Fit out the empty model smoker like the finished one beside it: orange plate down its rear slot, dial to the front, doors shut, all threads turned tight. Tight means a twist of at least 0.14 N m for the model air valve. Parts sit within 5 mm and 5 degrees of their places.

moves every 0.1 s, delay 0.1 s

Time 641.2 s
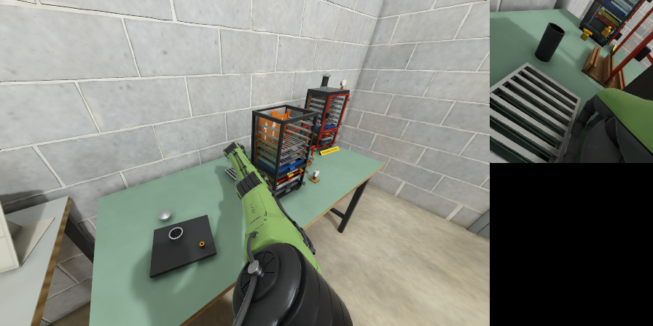C531 R502636435500600500582500558014t517526607i519566609m506544566r490541557e503586349 E434532

Rt503517492m500501498r500501499
hold
hold
Rr500497501
hold
Rr500497501
Rr500497502
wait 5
R499493502501501501500
R498484503
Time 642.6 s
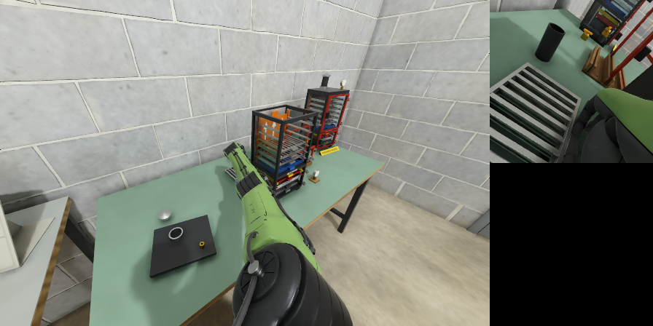C531 R502636435500600500582500558015t517526607i519566609m506545563r490537559e503586349 E434532

R497477504502500501500
R498476503502500501500
R497476505503501502500
R496476506504501503500
R494475509506500504500
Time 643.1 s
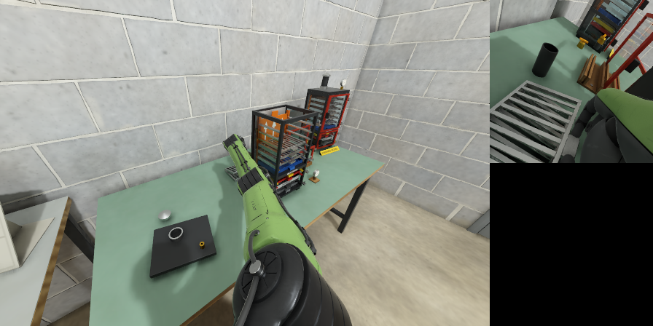C531 R501625438497600504582500557015t519526607i518566609m506545563r490537559e504583350 E434532

R493473510507500505500
R492472511508500505500
R492471511508500505500
R493468510508500505500
R495466507507500505500
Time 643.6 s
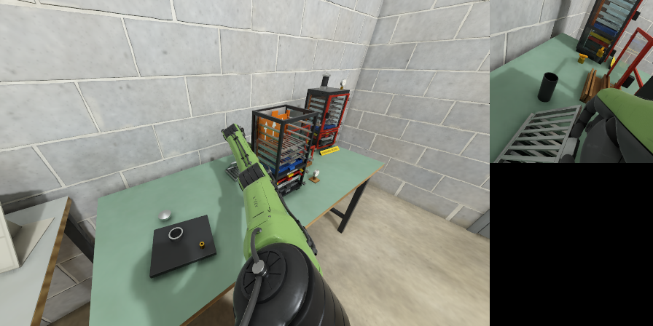C531 R497612443488598517582500557015t519526607i518566609m506545563r490537559e505579351 E434532

R497470505506500504500
R498476503504500503500
R499486501
R500494500501500501500
hold
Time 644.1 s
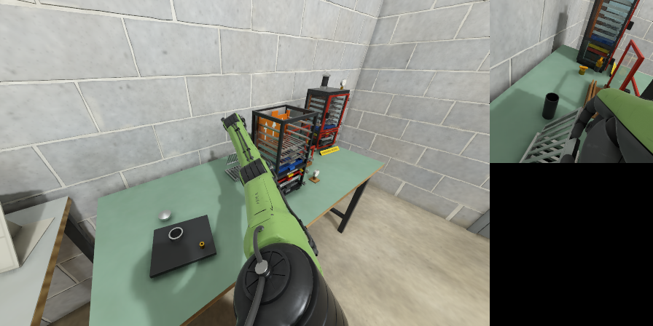C531 R495600445483596523582500557015t519526607i518566609m506545563r490537559e506575352 E434532

hold
E502498
E518484
E546460
E573436
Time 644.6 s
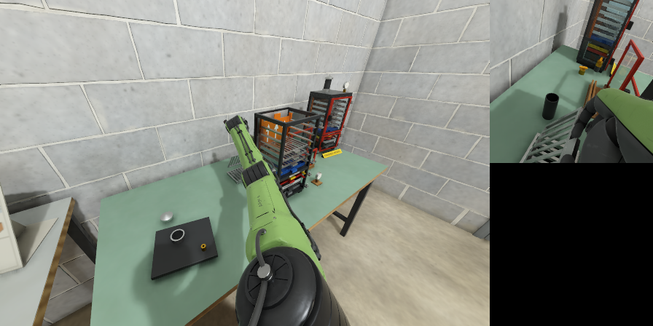C530 R502601445484596524584500554015t519526607i518566609m506545563r490537559e510576351 E436530

E585426
E574435
hold
hold
hold
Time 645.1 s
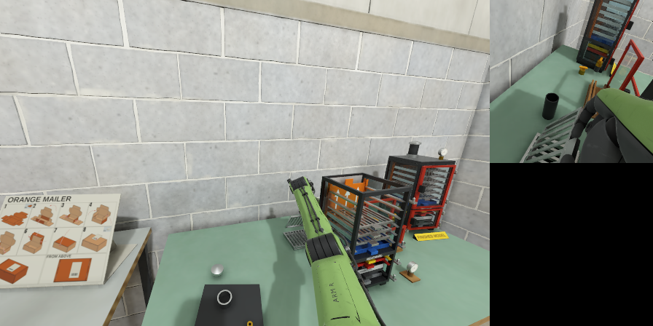C512 R576608430493596528597500522015t519526607i518566609m506545563r490537559e551583339 E456513

hold
hold
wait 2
R489496502500497501500
R476492504499494503500
R463486506498490506500
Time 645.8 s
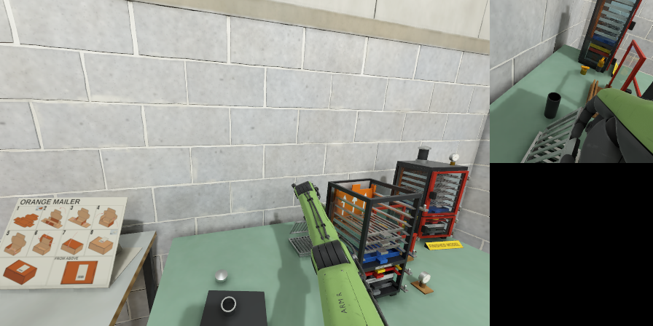C511 R576608429492596528597502523015t519526607i518566609m506545563r490537559e552583338 E457512

R455481507498488507500
R452477506498486507500
R451474505499486506500
R453471503499486506500
R454469502500486506500
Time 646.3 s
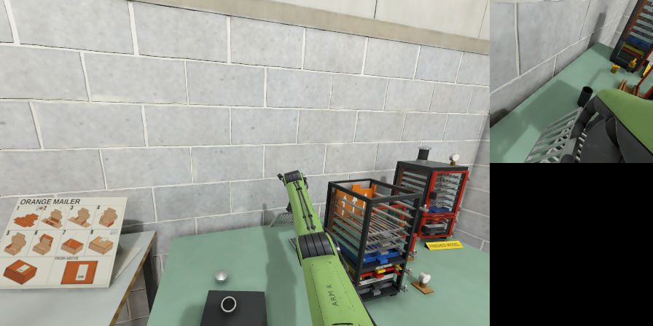C511 R553597432476595521589513544015t519526607i518566609m506545563r490537559e543579342 E457512

R456466501500485506500
R457464499501485505500
R459462497502485504500
R461461495502485504500
R463459493502485504500
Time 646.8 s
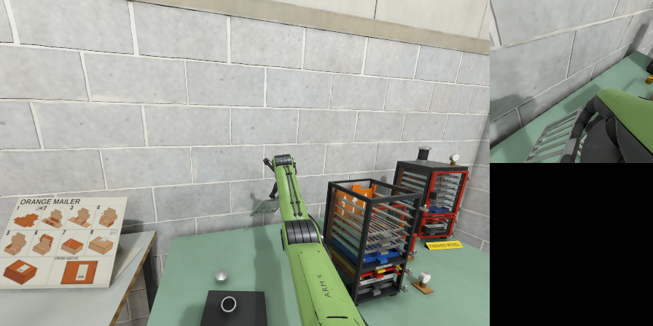C511 R531580431464592514573519565015t519526607i518566609m506545563r490537559e532570344 E457512

R464457491503486503500
R466456490504486503500
R467455488504485502500
R470455486504485502500
R471454484505486502500
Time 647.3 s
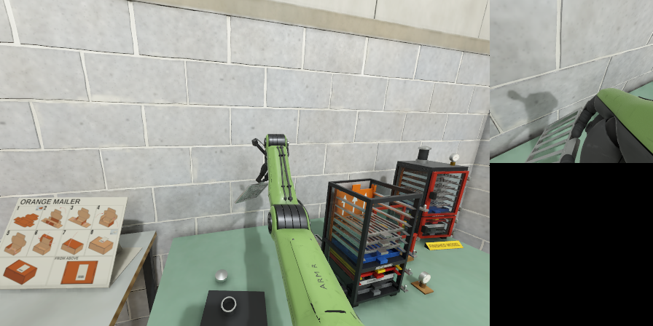C511 R513558425457590508553518583015t519526607i518566609m506545563r490537559e524559344 E457512

R473453483506486501500
R475453481506486501500
R478452479506486501500
R479452477506486500500
R480452475507487500500
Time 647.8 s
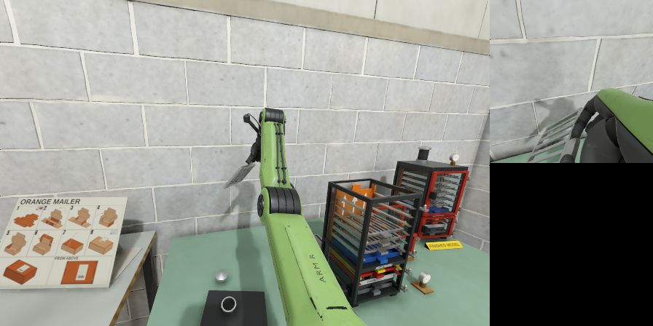C511 R500534416454588506530510595015t519526607i518566609m506545563r490537559e517547342 E457512

R482453474507487500500
R484453472508487499500
R486453470508487499500
R488455469509488499500
R490458470508489499500
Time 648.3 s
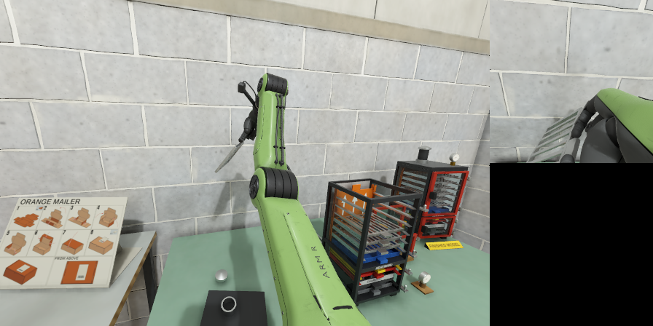C511 R492511402454588507508496600015t519526607i518566609m506545563r490537559e512533337 E457512

R493466475507491499500
R496476482505493499500
R498487491
hold
hold
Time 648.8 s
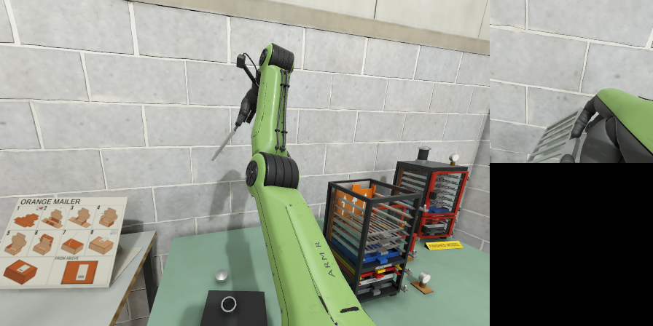C511 R489498392455589510496487599015t519526607i518566609m506545563r490537559e510525332 E457512

hold
hold
B500500497
B500500491
B500500483
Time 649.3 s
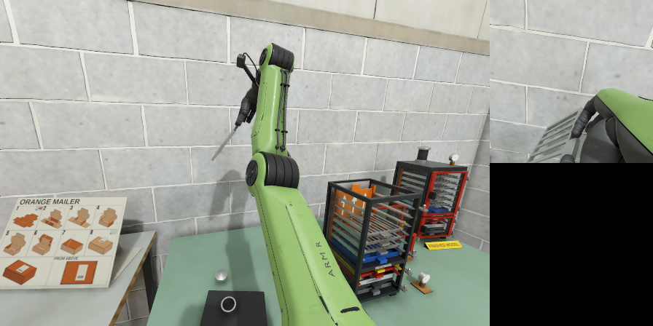C511 R489498392454588510496487599015t519526607i518566609m506545563r490537559e510524332 E457512

B500500476
R502499499 B500500469
B500500462
B500500455
R501499500 B500500450
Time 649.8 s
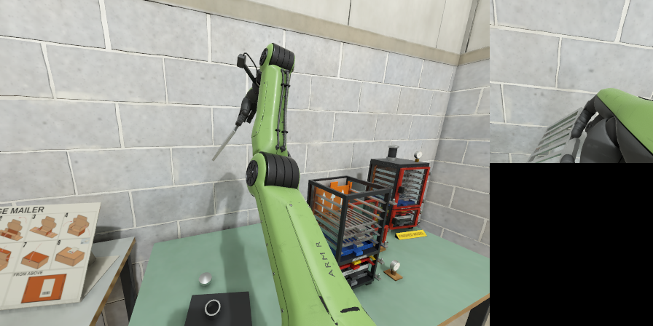C511 R490498392455589510496487599015t519526607i518566609m506545563r490537559e509525332 E457512

B500500444
B500500439
R501499499 B500500433
B500500429
B500500425
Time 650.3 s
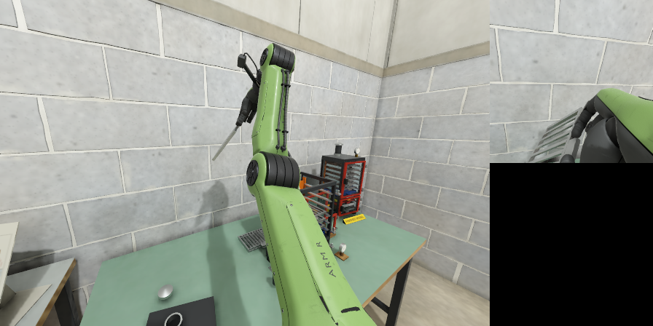C511 R490498392455589510496487599015t519526607i518566609m506545563r490537559e508524332 E457512

B500500421
B500500417
B500500415
R501499499 B500500413
B500500411
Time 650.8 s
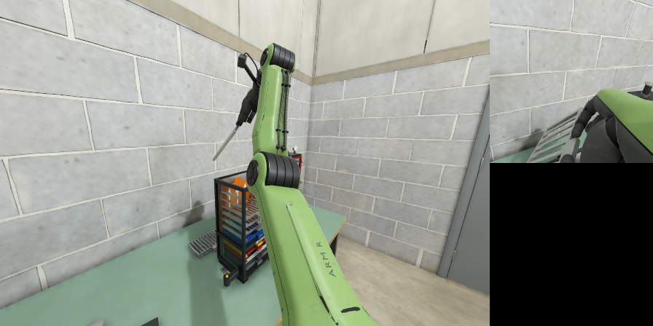C511 R490498392454589510496487599015t519526607i518566609m506545563r490537559e507524332 E457512

B500500409
B500500409
B500500409
B500500410
B500500411
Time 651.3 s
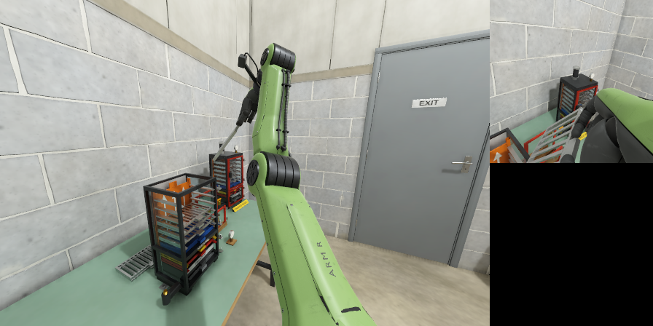C511 R490498392454589510496487599015t519526607i518566609m506545563r490537559e507524332 E457512

B500500413
B500500416
B500500419
B500500422
B500500426
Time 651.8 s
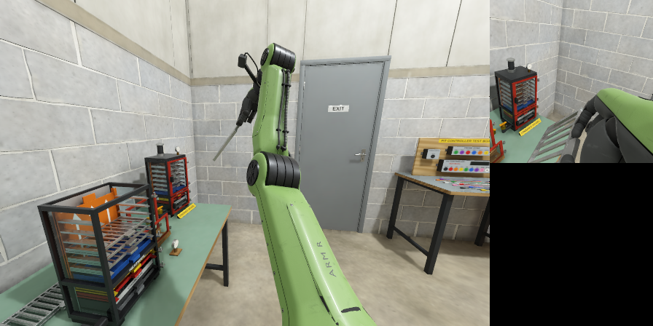C511 R490498392454588510496487599015t519526607i518566609m506545563r490537559e507524332 E457512

R499499499 B500500430
B500500435
B500500441
B500500447
B500500452
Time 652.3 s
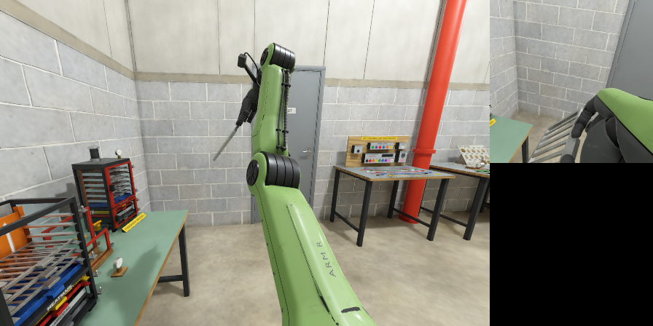C511 R490498392454588510496487599015t519526607i518566609m506545563r490537559e508524332 E457512

B500500458
R499500499 B500500465
R498500500 B500500472
B500500479
B500500486
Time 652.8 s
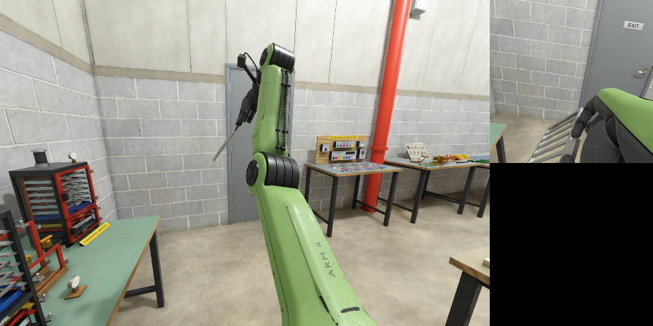C511 R490498392454588510496487599015t519526607i518566609m506545563r490537559e509524332 E457512

R499499499 B500500493
hold
hold
hold
hold
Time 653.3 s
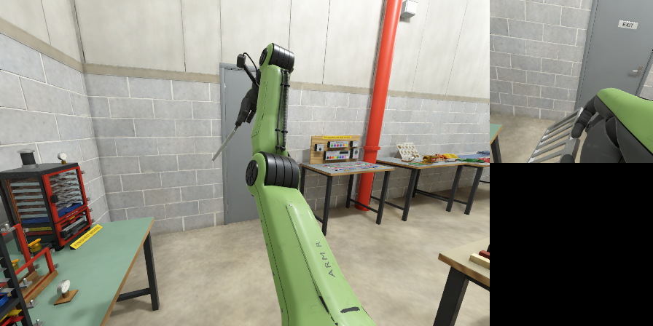C511 R489498392454588510496487599015t519526607i518566609m506545563r490537559e510524332 E457512

hold
B495500500
B483500501
B466500502
B452500503
B443500503
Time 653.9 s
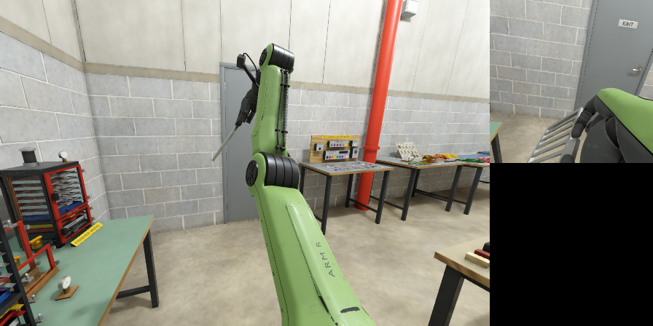C512 R489499392455589509496488599015t519526607i518566609m506545563r490537559e511524331 E457512

B439500503
B440500504
B447500504
B458500503
B473500502
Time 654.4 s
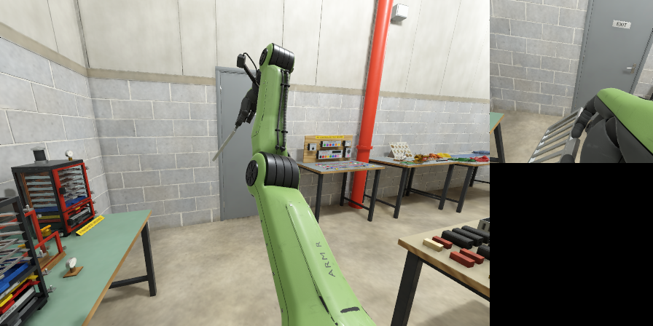C511 R489498392454588510496487599015t519526607i518566609m506545563r490537559e510525332 E457512

hold
B499500507
B501500517
B500500531
R499498497 B500500543
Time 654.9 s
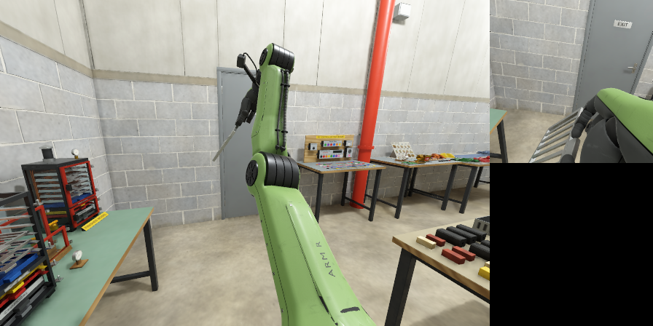C511 R489499392454589510496487599015t519526607i518566609m506545563r490537559e510524331 E457512

B500500554
R497500500 B500500563
R498500500 B500500571
R499499499 B500500577
B500500580
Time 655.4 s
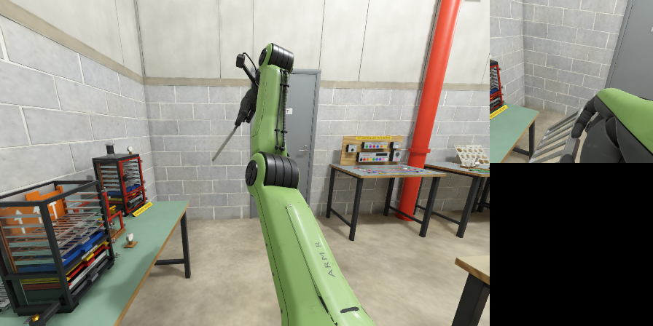C511 R489498392454588510496487599015t519526607i518566609m506545563r490537559e510524331 E457512

R499499499 B500500582
B500500582
B500500581
B500500577
B500500570
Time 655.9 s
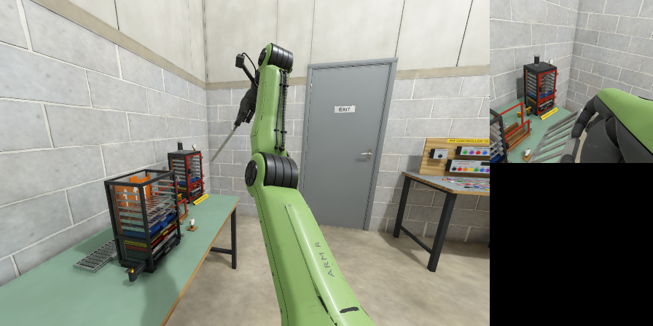C511 R489498392454588510496487599015t519526607i518566609m506545563r490537559e510525332 E457512

B500500562
B500500553
B500500542
R502499500 B500500530
B500500518
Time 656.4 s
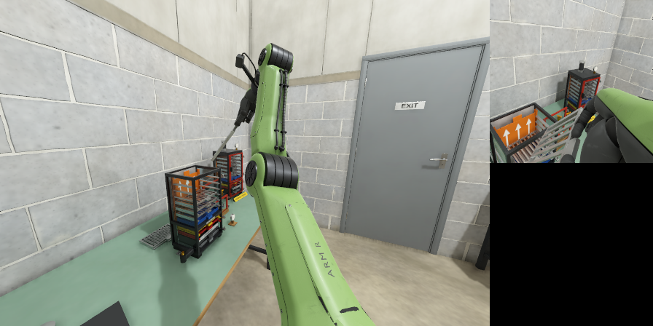C511 R489498392455589510496487599015t519526607i518566609m506545563r490537559e510525332 E457512

hold
R502498499
hold
hold
hold
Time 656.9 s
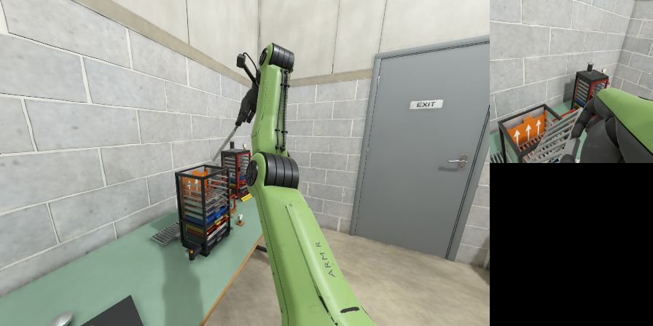C511 R489498392454588510496487599015t519526607i518566609m506545563r490537559e510525332 E457512

R499509507499503500500
R499520515497506501500
R498534524496509501500
R498542529496511501500
R500547529495512500500
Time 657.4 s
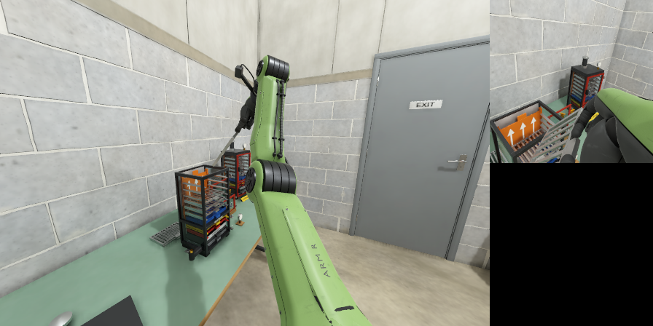C511 R489506398454588510503490599015t519526607i518566609m506545563r490537559e509530335 E457512

R502548528496512500500
R504549526496513500500
R506551524497513499500
R507550522498512499500
R508547519498512499500
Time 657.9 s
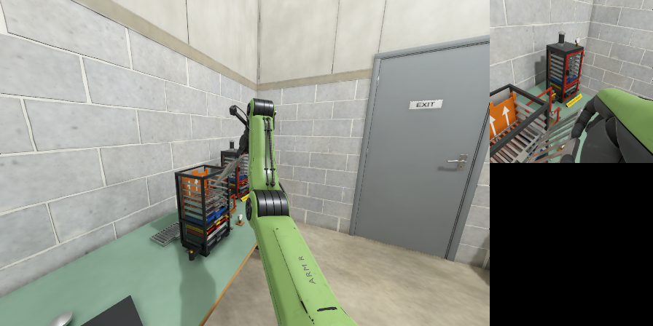C511 R490531412458590513525497597015t519526607i518566609m506545563r490537559e510550342 E457512

R507537514499509499500
R505526508499506499500
R503514503500503499500
R501506501500502500500
hold
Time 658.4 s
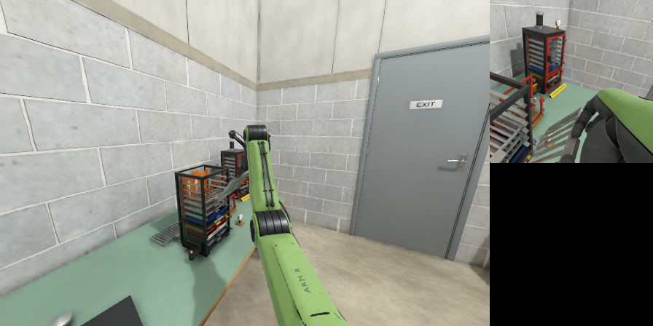C511 R493548419462591517539499592015t519526607i518566609m506545563r490537559e512564344 E457512

hold
R500499499
hold
hold
hold
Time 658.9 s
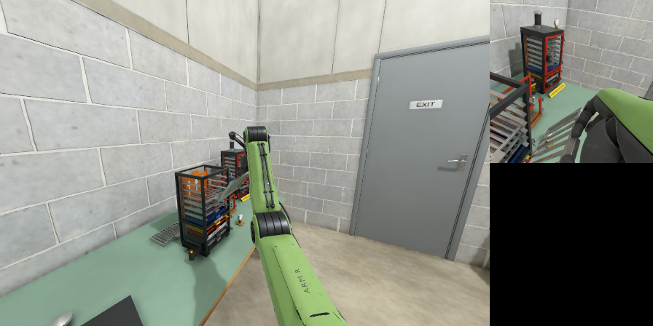C511 R493549419462591518539499592015t519526607i518566609m506545563r490537559e513564344 E457512

hold
R500498499
hold
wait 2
R493500504501500501500
R486501508501500503500
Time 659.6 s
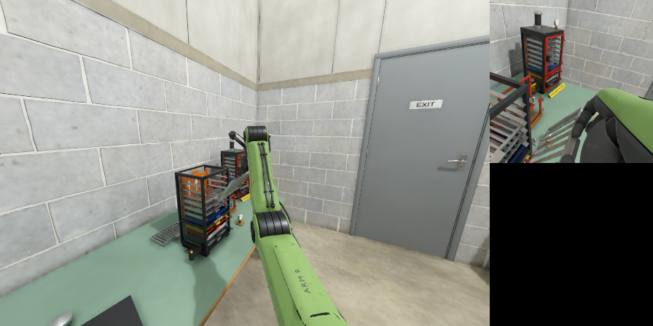C511 R493548419462591518539499592015t519526607i518566609m506545563r490537559e513564344 E457512

R482502510501500504500
R482502510502500504500
R482501510503500504500
R482501509502500504500
R484500507502499503500
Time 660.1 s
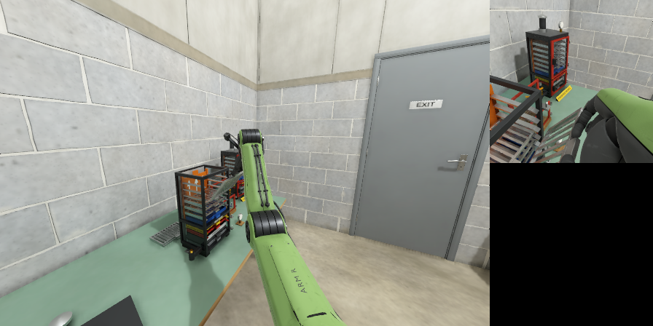C511 R485550424456588520539499592015t519526607i518566609m506545563r490537559e509563343 E457512

R487500506501500503500
R492499505501500502500
R496499504501500502500
R498499503
R498500502501501501500
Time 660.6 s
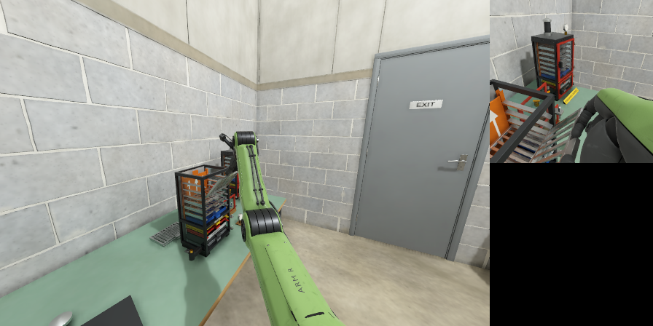C511 R480550427453585521539499592015t519526607i518566609m506545563r490537559e507562343 E457512

R497499501501501502500
R496500500501501502500
R496500500501501502500
R496500500501501502500
R497500501501502502500
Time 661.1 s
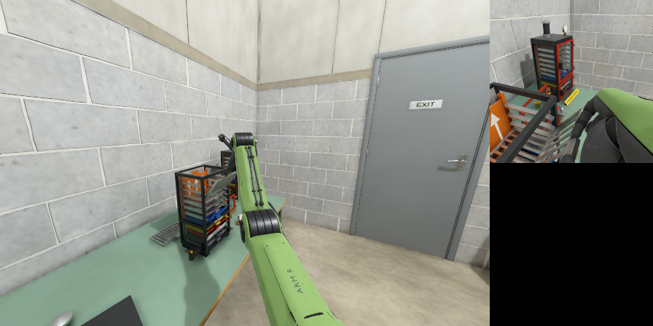C511 R478550427451584523540499591015t519526607i518566609m506545563r490537559e506563343 E457512

R497500500501502502500
R497501500
R496502499501501501500
R498504499
R501505498500501500500
